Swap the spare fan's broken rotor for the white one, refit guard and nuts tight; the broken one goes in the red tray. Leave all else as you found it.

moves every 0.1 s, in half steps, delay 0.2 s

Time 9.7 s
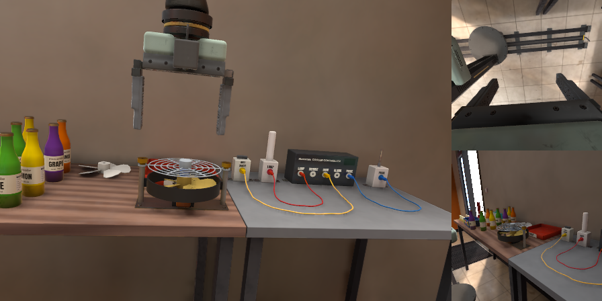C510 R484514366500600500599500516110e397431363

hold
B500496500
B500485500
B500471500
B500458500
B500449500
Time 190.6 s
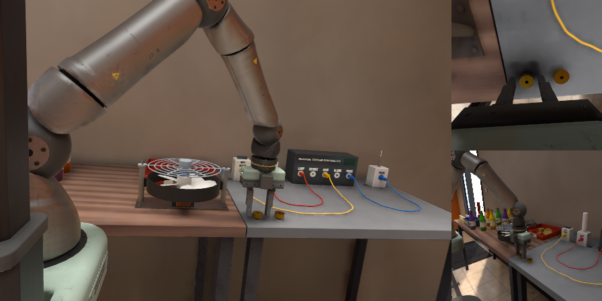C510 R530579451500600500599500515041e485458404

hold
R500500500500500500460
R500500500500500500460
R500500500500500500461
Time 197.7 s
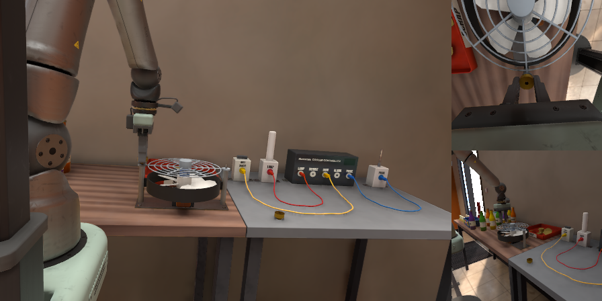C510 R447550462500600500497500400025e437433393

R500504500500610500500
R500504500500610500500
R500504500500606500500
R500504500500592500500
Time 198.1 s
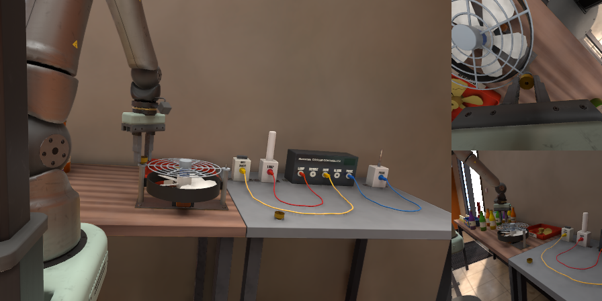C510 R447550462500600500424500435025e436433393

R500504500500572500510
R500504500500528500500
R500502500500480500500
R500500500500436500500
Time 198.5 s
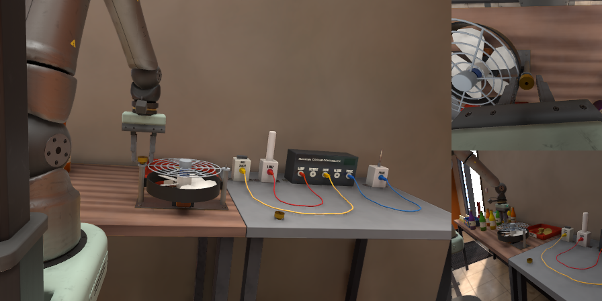C510 R447551462500600500402500478035e434434394

R500500500500408500500
R500500500500396500500
R500500500500396500500
R500500500500396500500
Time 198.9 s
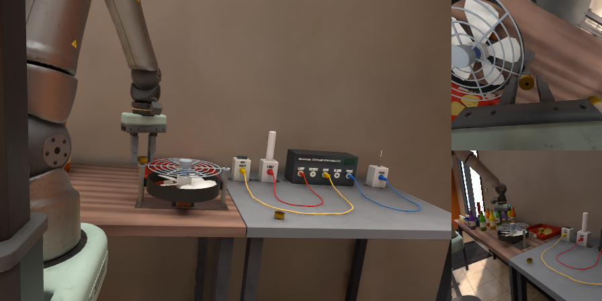C510 R447551462500600500434500425035e436434394

R500500500500394500500e516500498
R500500500500394500500
R503500500498396501500
R500498500498394501500
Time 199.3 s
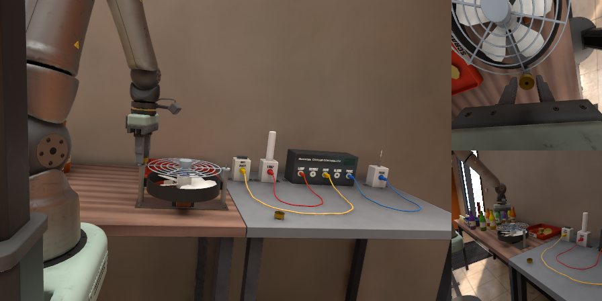C510 R448551462500600500509500400035e438433393

R500498500500394500500
R499500498500396500500
R500500500500396500500
R500500500500394500500
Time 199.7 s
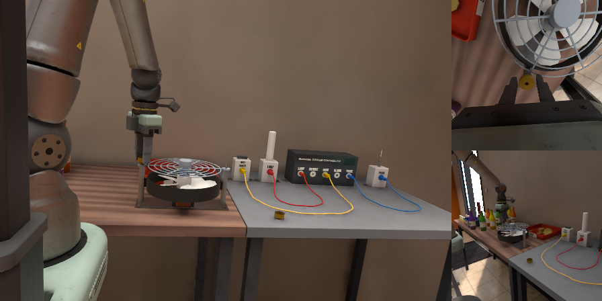C510 R447551462500600500578500438035e440434393

R500500500500394500500
R500500500500396500500e518504497
R500500500500396500500
R500500500500394500500
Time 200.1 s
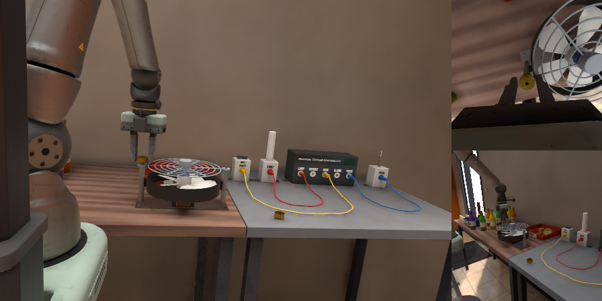C510 R447551462500600500600500504035e442434392

R498500501498394501500
R500500500500396500500
R502500499500396500500
R500500500500394500500e523504498
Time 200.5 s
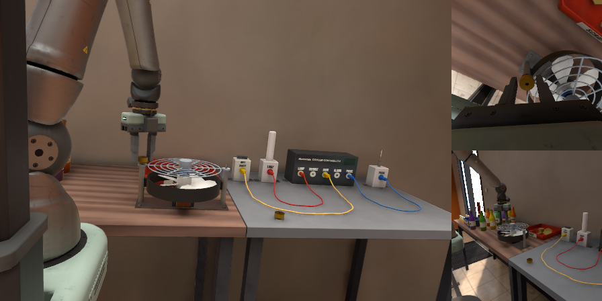C510 R447551462500600500558500582035e446434392

R501500502500396500500
R500500500500396500500
R499500498500394500500
R500500500500396500500
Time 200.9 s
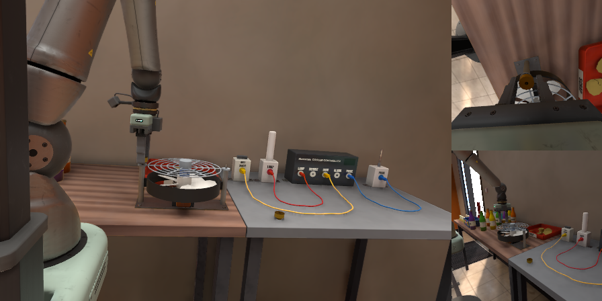C510 R447550462500600500480500598035e451435391

R500500500500396500500e536510495
R500500500500394500500
R502500499500398500500
R500500500500412500500
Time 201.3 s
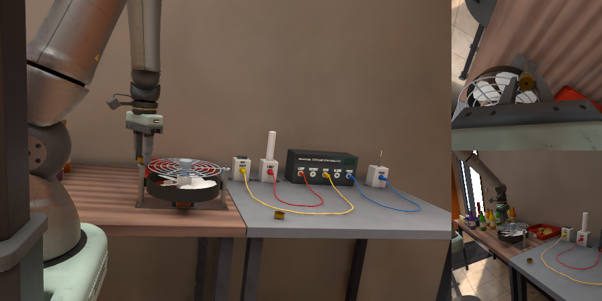C510 R447550462500600500421500561035e456437390

R500500500498430501500e543516498
R500500500500460500500
hold
hold
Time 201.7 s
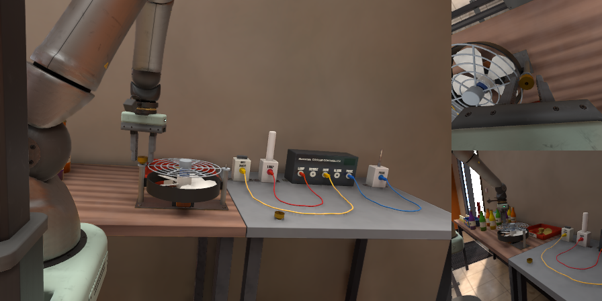C510 R448550462500600500400500503035e466440390

hold
R500500500498516501465
R500500500500538503500
R500502500500568500500
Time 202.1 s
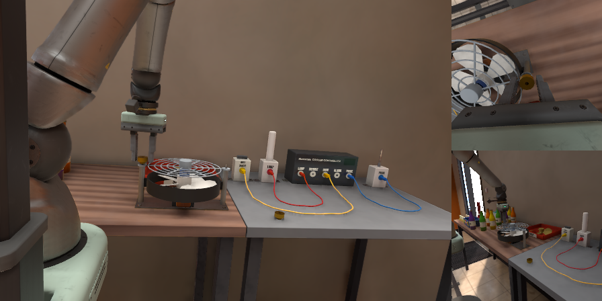C510 R447550462500600500400500507035e465440390

R500502500500594500500
R500500500500606500500
R500500500500608500500
R500500500500608500500
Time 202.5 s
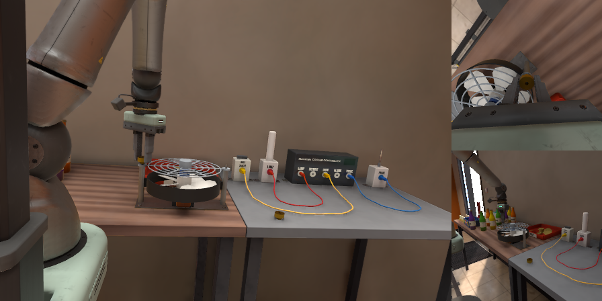C510 R447550462500600500425500567027e457437390

R500500500499606498500
R500500500499608498500
R500500500500608500500
R500500500500608500500
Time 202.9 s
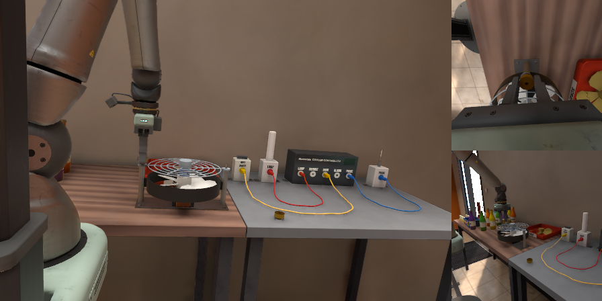C510 R447550462500600500499500600027e449435391

R500500500498606501500e489498506
R500500500498606501500
R500500500498608501500
R500500500498608501500
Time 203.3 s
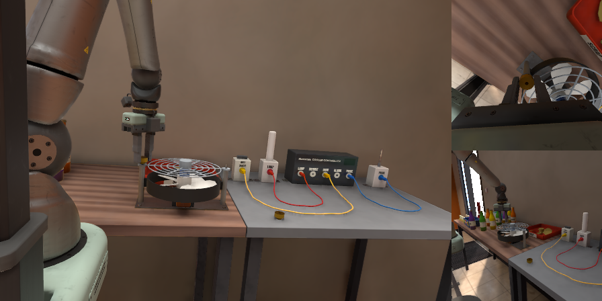C510 R447550462500600500566500575027e446434391

R500500500498608501500
R500500500498608501500
R500500500498608501500
R500500500498606501500
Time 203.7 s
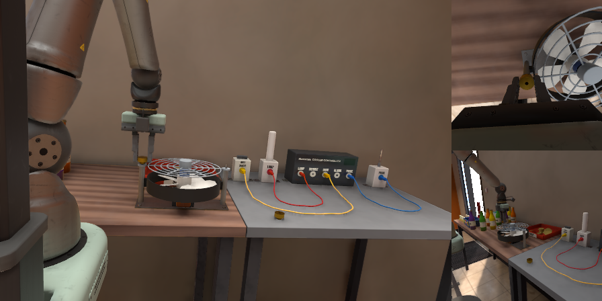C510 R448550462500600500600500491027e442434392

R500500500500608500500
R500500500500608500500e496502501
R500500500500608500500
R500500500500608500500
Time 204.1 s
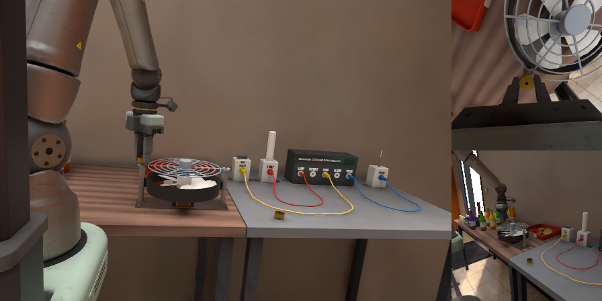C510 R448550462500600500560500420027e440434393

R500500500500608500500
R500500500500608500500
R500500500500606500500
R500500500500606500500
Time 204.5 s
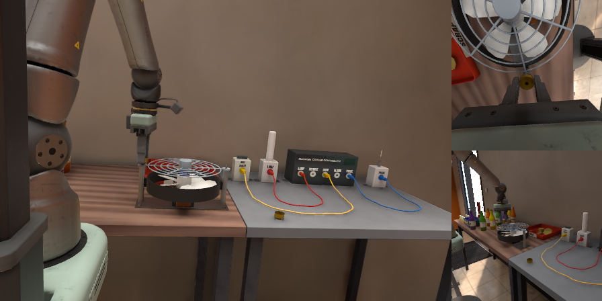C510 R448551462500600500481500402027e437433393

R500500500500608500500
R500500500500608500500
R500500500500606500500
R500500500498592501500
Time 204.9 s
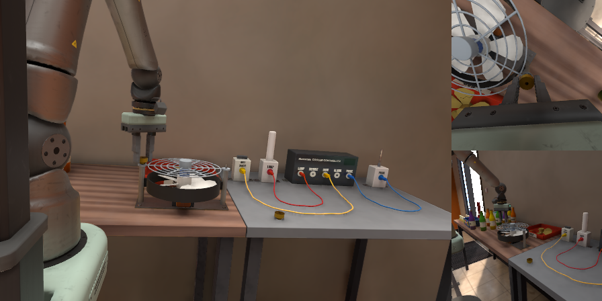C510 R448551462500600500415500447027e435433393

R500500500498570501510
R500500500500526500508
R500500500500478500500
R500500500500434500500e513500500
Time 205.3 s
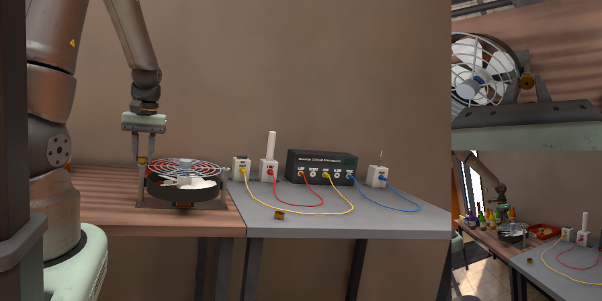C510 R448551462500600500400500494035e434433394

R500500500500404500500
R500500500500394500500
R498502501498392501500
R500500500498392501500
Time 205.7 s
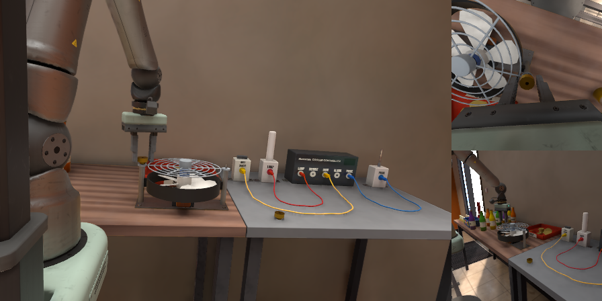C510 R447551462500600500424500435035e436433393

R500500500500392500500
R500500500501394502500
R500500500501394502500
R500500500500392500500
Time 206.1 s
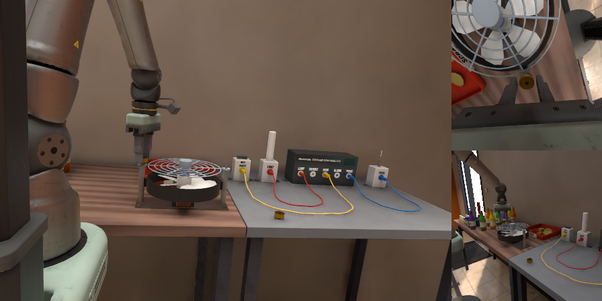C510 R447551462500600500497500400035e438433394

R500500500500392500500e515502496
R501500502500392500500
R502500499500392500500
R499500498500392500500
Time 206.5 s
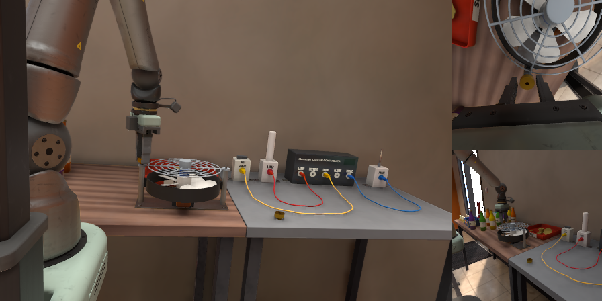C510 R448551462500600500572500431035e440434393

R500500500500392500500
R500500500500394500500
R500500500500392500500e518502497
R500500500500392500500
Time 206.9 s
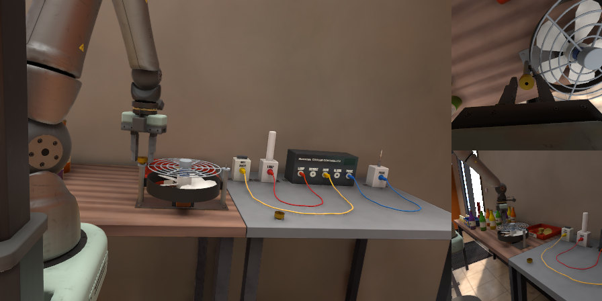C510 R448551462500600500600500507035e442434392

R500500500500392500500
R500500500500392500500
R500500500500394500500
R500500500500394500500e525504496
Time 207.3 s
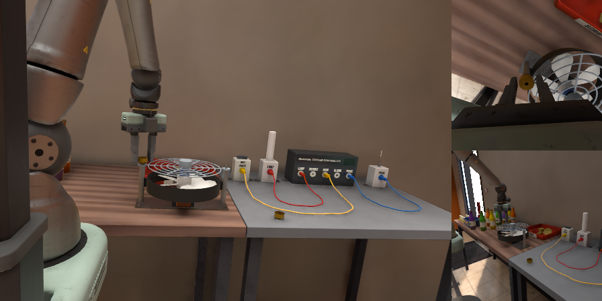C510 R448551462500600500562500579035e446434392

R500500500500392500500
R502500499501392502500
R500500500501392502500
R500500500500392500500
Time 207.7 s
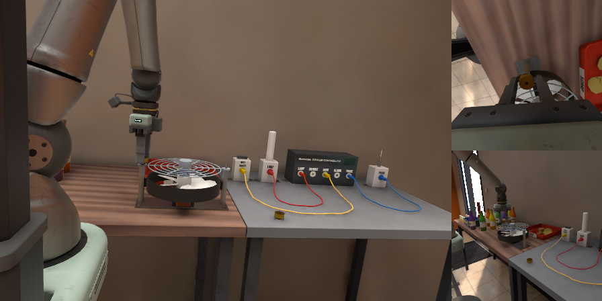C510 R448551462500600500494500600035e450435391

R500500500500392500500
R500500500500394500500e540514497
R500502500500396500500
R500502500500408500500
